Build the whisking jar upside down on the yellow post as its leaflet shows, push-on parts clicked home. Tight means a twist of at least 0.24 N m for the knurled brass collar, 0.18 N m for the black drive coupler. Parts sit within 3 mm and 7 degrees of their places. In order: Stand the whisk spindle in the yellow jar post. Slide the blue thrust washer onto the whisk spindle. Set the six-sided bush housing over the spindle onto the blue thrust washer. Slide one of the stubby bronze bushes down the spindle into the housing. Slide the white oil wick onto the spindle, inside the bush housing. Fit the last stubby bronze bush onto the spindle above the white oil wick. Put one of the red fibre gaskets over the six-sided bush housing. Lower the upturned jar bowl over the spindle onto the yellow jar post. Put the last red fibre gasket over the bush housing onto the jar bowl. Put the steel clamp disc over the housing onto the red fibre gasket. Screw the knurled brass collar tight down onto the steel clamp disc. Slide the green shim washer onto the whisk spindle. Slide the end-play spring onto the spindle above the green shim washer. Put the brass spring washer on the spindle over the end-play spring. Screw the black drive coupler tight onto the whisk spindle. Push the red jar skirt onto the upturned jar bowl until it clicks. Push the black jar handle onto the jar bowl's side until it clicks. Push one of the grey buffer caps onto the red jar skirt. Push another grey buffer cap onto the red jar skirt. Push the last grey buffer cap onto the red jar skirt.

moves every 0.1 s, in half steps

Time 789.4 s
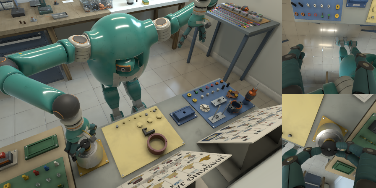C546 R447649324500600500443500418030t500475629i512523630m488522630e383588360 L569607450500600500411500455126t500575645i512426647m488426647e600577512

R502502498498556500500
R502502498498556500500
R500502500500554500500
R502502498500554500500
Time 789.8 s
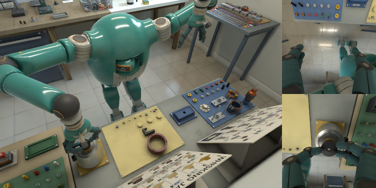C546 R447649324500600500418500443030t500475629i512523630m488522630e383587360 L569607450500600500411500455126t500575645i512426647m488426647e600577512

R502502498500554500500
R502502498500554500500
R500502498500554500500
R500502498500556502500
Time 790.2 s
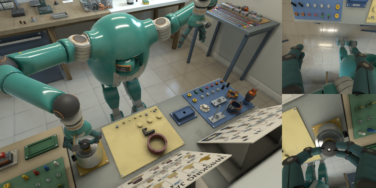C546 R447649324500600500401500484030t500475629i512523630m488522630e383588360 L569607450500600500411500455126t500575645i512426647m488426647e600577512

R500502498500556502500e504492500
R502502498500554500500
R502502498500554500500
R500502498500554500500
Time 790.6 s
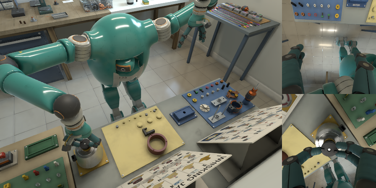C546 R448649324500600500403500524030t500475629i512523630m488522630e384587360 L569607450500600500411500455126t500575645i512426647m488426647e600577512

R500502498500556500500
R500502498500556500500
R500502498500556500500
R500502498500554500500
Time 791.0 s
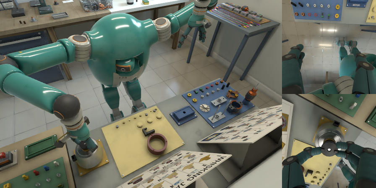C546 R447649324500600500421500561030t500475629i512523630m488522630e384587360 L569607450500600500411500455126t500575645i512426647m488426647e600577512

R500502498500554500500
R500502498500554500500
R500502498500556500500
R500502498500556500500e502496500
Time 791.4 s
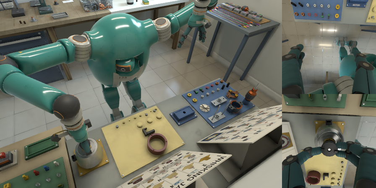C546 R447649324500600500451500587030t500475629i512523630m488522630e383587360 L569607450500600500411500455126t500575645i512426647m488426647e600577512

R500502498500556500500
R500502498500554500500
R500502498500554500500
R500502498500556500500
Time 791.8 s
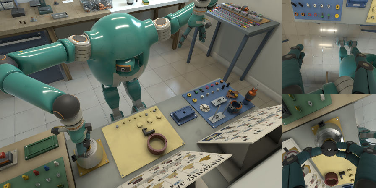C546 R447649324500600500489500599030t500475629i512523630m488522630e383586360 L569607450500600500411500455126t500575645i512426647m488426647e600577512

R500502498500556500500
R500502498500554500500
R500502498500554500500e500492502
R500502498500556500500
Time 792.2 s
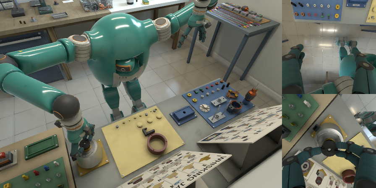C546 R447649324500600500529500596030t500475629i512523630m488522630e384586361 L569607450500600500411500455126t500575645i512426647m488426647e600577512

R500502498500556500500
R500502498500550500500
R500502498500536500500
R500502498500524500500
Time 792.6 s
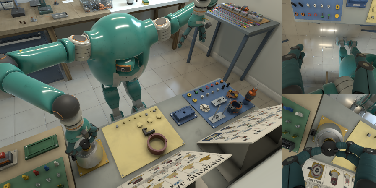C546 R447649324500600500555500584031t500475629i512523630m488522630e384585361 L569607450500600500411500455126t500575645i512426647m488426647e600577512

R500500500500500500500
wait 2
R500500500500500500500
hold
Ri500494498
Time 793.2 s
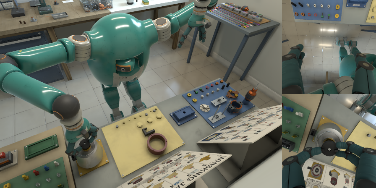C546 R447649324500600500555500584030t500475629i512523630m488522630e384586361 L569607450500600500411500455126t500575645i512426647m488426647e600577512

R500502500500508500500t500511495i500490496m500491496
R500504500500520500500t500514494i500487495m500488495
R500506500500528500500
R500506500500530500500t500515493i500486495m500488495
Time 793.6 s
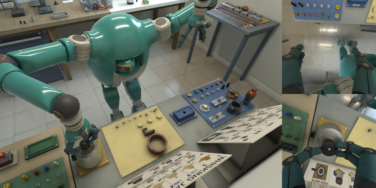C546 R447649324500600500566500575030t500475629i512523630m488521630e384586361 L569607450500600500411500455126t500575645i512426647m488426647e600577512

R500504500500524500500i500487495
R500500500500490500500
hold
hold
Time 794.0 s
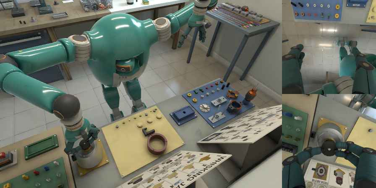C546 R447649324500600499564501576029t500475629i512523630m488521630e383586361 L569607450500600500411500455126t500575645i512426647m488426647e600577512

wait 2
Rt500509497i500493498m500493498
Rt500501500i500499500m500499500
Rt500499500i500501500m500501500
Rt500497500i500502500m500503500
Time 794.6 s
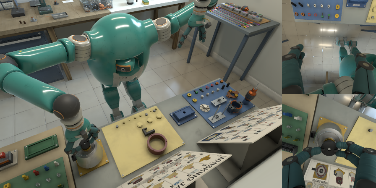C546 R447649324500600499564501576032t500474629i512524631m488522631e383586361 L569607450500600500411500455126t500575645i512426647m488426647e600577512

Rt500496500i500503500m500504500
Rt500494500i500506500m500508500
Ri500507500
Rt500498500i500504500
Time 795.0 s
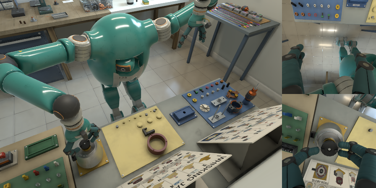C546 R447649323500600500565500576044t500468629i512530631m488530631e383586361 L569607450500600500411500455126t500575645i512426647m488426647e600577512

hold
hold
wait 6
R502478500
R508456500500502500500t500498502i500503502m500503502
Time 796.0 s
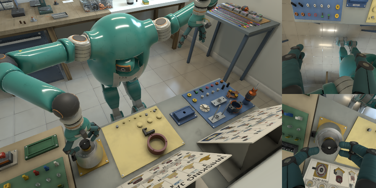C546 R448646323500600500565500576045t500468629i512531631m488531631e384585361 L569607450500600500411500455126t500575645i512426647m488426647e600577512

R532450505500510500500t500494508i500511513m500511513
R560456510500518500500t500482515i500518515m500518515
R582472516500524500500t500475514i500523512m500523512
R595490517500528500500t500478508i500515505m500515505e571492468
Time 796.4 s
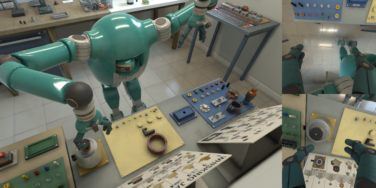C546 R461638326500600500575500566088t500448645i512552646m488552646e392583357 L569607450500600500411500455126t500575645i512426647m488426647e600577512

R599510517500530500500t500487502i500511501m500511501e579496468
R599522517500528500500e583504470
R597530517500528500500e583510474
R597534517500528500500e585514478
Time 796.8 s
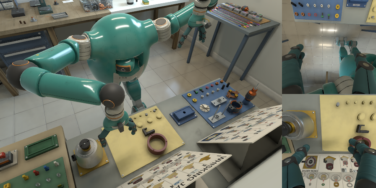C546 R482643329499600500587500549103t500440645i512559646m488559646e409584350 L569607450500600500411500455126t500575645i512426647m488426647e600577512

R597532517500528498500e584512484
R597532519500528498500
R595532517498528500500
R595532517498528500500
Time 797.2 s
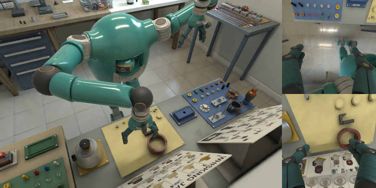C546 R501649332499600500595500532103t500439645i512559646m488560646e429587347 L569607450500600500411500455126t500575645i512426647m488426647e600577512

R595530517500528498500
R589530518500526498500
R564534512500518498500
R534534507500510498500
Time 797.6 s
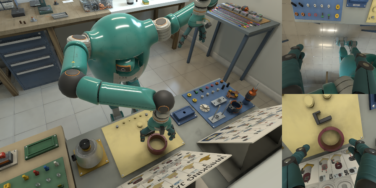C546 R519656336500600501599500514103t500439645i512559646m488560646e446591349 L569607450500600500411500455126t500575645i512426647m488426647e600577512

R512522502
hold
R500500500498500500500
hold
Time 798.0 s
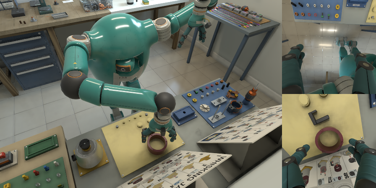C546 R520658336500600500599500512103t500439645i512559646m488560646e448593349 L569607450500600500411500455126t500575645i512426647m488426647e600577512

R500500500500500500500
R500500500
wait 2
R498518502
R496536502
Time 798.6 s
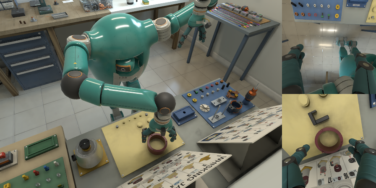C546 R520660336500600500599500512103t500439645i512559646m488560646e448593349 L569607450500600500411500455126t500575645i512426647m488426647e600577512

R496544502
R500538500
R500524502
hold
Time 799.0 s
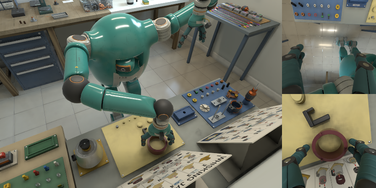C546 R520667336500600500599500512103t500439645i512559646m488560646e448597348 L569607450500600500411500455126t500575645i512426647m488426647e600577512

R500500500
Rt500506500i500495500m500495500
Rt500507500i500494500m500494500
Ri500494500
Rt500502500i500494500m500494500
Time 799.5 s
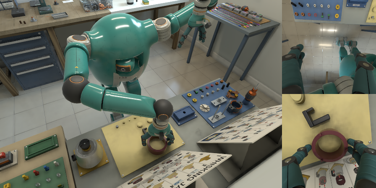C546 R520668336500600500599500512092t500445645i512554646m488555646e448597348 L569607450500600500411500455126t500575645i512426647m488426647e600577512

Ri500494500m500494500
Rt500501500i500494500m500494500
Rt500503500i500494500m500494500
Rt500504500i500494499m500494500
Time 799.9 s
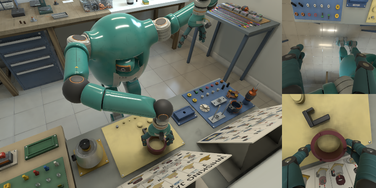C546 R520668336500600500599500512085t500446645i512548646m488548646e448597348 L569607450500600500411500455126t500575645i512426647m488426647e600577512

Rt500500501i500499500m500499500
Rt500507501i500495501m500495501
Rt500514500i500491500m500490500
Rt500520499i500486500m500486500
Rt500518499
Rt500519499i500484499m500484499
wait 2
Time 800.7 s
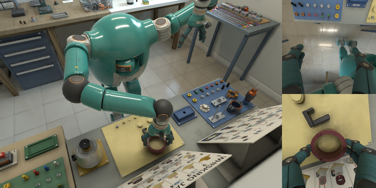C546 R520667336500600500599500512081t500448646i512546646m488547647e448597348 L569607450500600500411500455126t500575645i512426647m488426647e600577512

R498478498
R492454498500494500500
R468442493500474500500
R438448488500450502500
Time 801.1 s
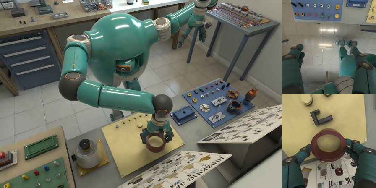C546 R517660336500600500598500520081t500448646i512546646m488547647e444593348 L569607450500600500411500455126t500575645i512426647m488426647e600577512

R417450482500434500500
R411452482502428500500
R407454482502428502500e412476500
R407452482500426502500e412474506
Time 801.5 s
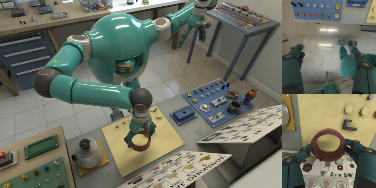C546 R498650332500600500576500565081t500448646i512546646m488547647e426588347 L569607450500600500411500455126t500575645i512426647m488426647e600577512

R407452482500426502500e414476512
R409452482502426500500
R407456482502426502500
R407456482500426502500
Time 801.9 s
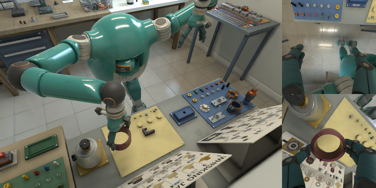C546 R478639329500600500530500595081t500448646i512546646m488547647e408584350 L569607450500600500411500455126t500575645i512426647m488426647e600577512

R407462482502424500500
R403472483502424500500
R401484481500422502500
R407498482500424502500
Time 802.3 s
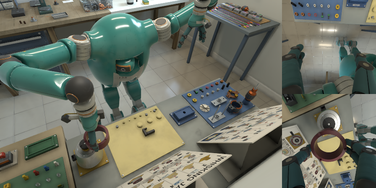C546 R458633325500600500475500597081t500448646i512546646m488547647e391584357 L569607450500600500411500455126t500575645i512426647m488426647e600577512

R432524486502444500500
R460544491500466500500
R484548496500484502500
R496542500
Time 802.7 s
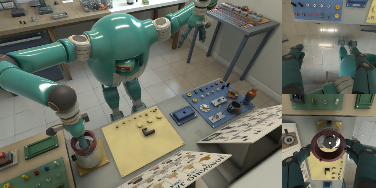C546 R447639323500600500448500586081t500448646i512546646m488547647e384586360 L569607450500600500411500455126t500575645i512426647m488426647e600577512

R500526500500500500500
hold
hold
hold
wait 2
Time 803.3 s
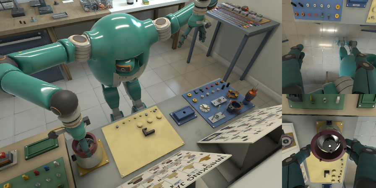C546 R447644323500600500448500585081t500448646i512546646m488547647e383587360 L569607450500600500411500455126t500575645i512426647m488426647e600577512

hold
R498506504498494498500t500530496i500476497m500476497
R498512506498490498500t500542491i500467494m500467494
R498514504t500543491i500466494m500466494
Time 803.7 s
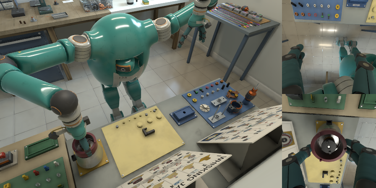C546 R447645324500600499445501583080t500449645i512546646m488547646e382587361 L569607450500600500411500455126t500575645i512426647m488426647e600577512

R500512500t500543490i500465493m500465493e498496502
R500508500
hold
hold
hold
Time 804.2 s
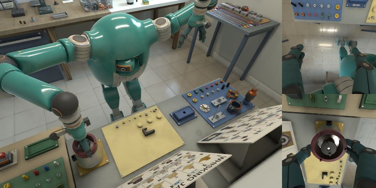C546 R447647324500600499444501583080t500450645i512546646m488547646e382587361 L569607450500600500411500455126t500575645i512426647m488426647e600577512

R500510502
R500518502
R500526502
R500534500
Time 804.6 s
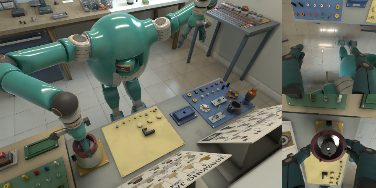C546 R447647324501600498444502583080t500449645i512546646m488546646e382587361 L569607450500600500411500455126t500575645i512426647m488426647e600577512

hold
hold
R502522502
R500512502
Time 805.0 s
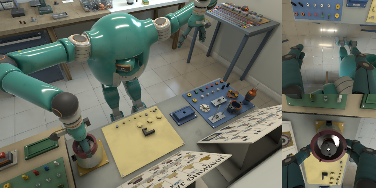C546 R447648324501600499444501583080t500449645i512546646m488546646e382587361 L569608450500600500411500455126t500575645i512426647m488426647e600577512

R502504502
R502498502
R502498500
hold
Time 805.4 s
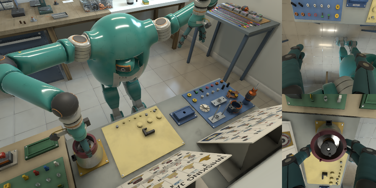C546 R447647324500600499444501583080t500449645i512546646m488546646e382587361 L569607450500600500411500455126t500575645i512426647m488426647e600577512

hold
hold
hold
Rt500523499i500482499m500482499 L492508482500508500500t500492500i500509500m500509500
Rt500499500i500500501m500499500 L479516461500518500500t500488500i500512500m500512500
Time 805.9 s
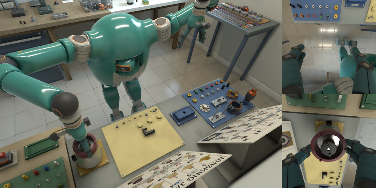C546 R447647324500600499444501583081t500449645i512546646m488547646e382587361 L567608447500600500409500458122t500571646i512431647m488431647e601577510

Rt500499500i500501501m500501501 L466530435500530500500t500489500i500511500m500511500
R500496500t500498500i500502500m500502500 L456542417500538500500t500491499i500511499m500511499
R500478500t500497500i500503500m500503500 L449550407500542500500t500493500i500511500m500511500
R500458500t500494500i500508500m500508500 L449552405500544500500t500494500i500511500m500511500e514534352
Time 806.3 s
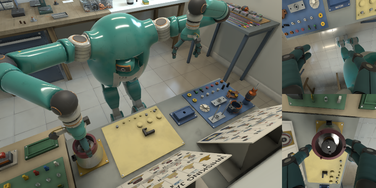C546 R447645324501600499444501583086t500446645i512549646m488549646e382586361 L559616432500600500402500481099t500560646i512444647m488444647e609582482

R500444500t500492500i500512500m500510500 L449550405500544502500t500494500i500512500m500512500
R502444502500498498500t500508501i500495500m500494500 L447550405498544502500t500493500i500512500m500512500e485532372
R502460502498484488500t500518494i500489499m500488498 L447550405498544500500t500492500i500512500m500512500e475524385
R500480502495468476500t500517495i500489500m500488499 L447550405498544500500t500492500i500512500m500512500e467512399
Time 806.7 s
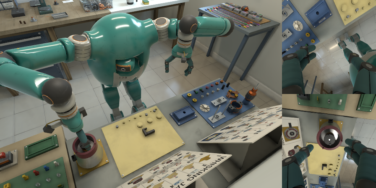C546 R448634324504600498440504580082t500450645i512550647m488549646e382584363 L548627412500600501401500514077t500552646i512457647m488457647e606589454

R498490502495460470500i500488492m500487490 L447550403498544500500t500491500i500512500m500512500e461518403
R498492500495458470500t500505496i500487487m500486485 L449548403498544500500t500491500i500512500m500512500
R500494500495456470500t500511491i500487485m500488487 L449550403498544502500t500491500i500512500m500512500
R502492502493456468500t500512490i500490491m500490493 L449550403498544502500t500489500i500512500m500512500
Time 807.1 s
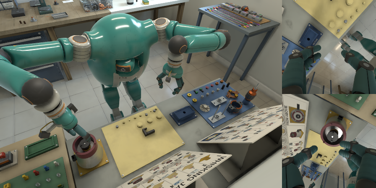C546 R448632325529596499420525555048t500465635i512532633m488531632e374584369 L535639389500600501413499549050t500540646i512473647m488473647e597595433

R502492502495458468500t500508492i500490496m500492498 L449550405498544500500t500488500i500505500m500505500
R500492502495458468500i500496499m500495499 L449550405498544500500t500488500i500505500m500505500
R502494500495458468500t500502499i500495500m500496500 L451552403498544500500t500487500
R504494500495458468500t500503500i500497500m500498500 L451550403498544500500t500496499i500505499m500505499
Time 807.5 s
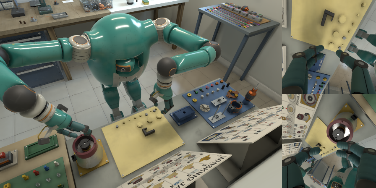C546 R449630325549587507415546527036t500472629i512525631m488524631e369584374 L523650369500600501433499574029t500525646i512479647m488479647e583602417

R502494500493456468500t500498502i500496499m500497499 L451548405498544502500t500486495i500513496m500513496
R502494500493456468500t500505498i500493498m500494498 L456546413498540502500t500496499i500503499m500503499
R502494500495458470500t500502499i500498499m500499499 L470542439498528500500t500488497i500507498m500507498
R504494500495458470500t500507498i500497499m500497499e514504484 L487538466498514500500t500502502i500494502m500494502
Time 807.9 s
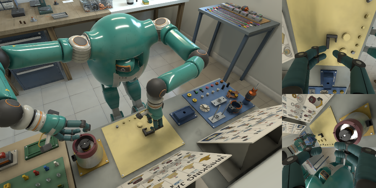C546 R450628325563574522424565499028t500475629i512520630m488521630e369586373 L515659354500600501453499588013t500516643i512486645m488486645e567607407

R506494502493456468500t500501501i500503501m500503501 L498522486t500503502i500494502m500494502
R506492502493456468500 L502508496498502500500
R504494500495458470500t500499501
R504494500495460470500
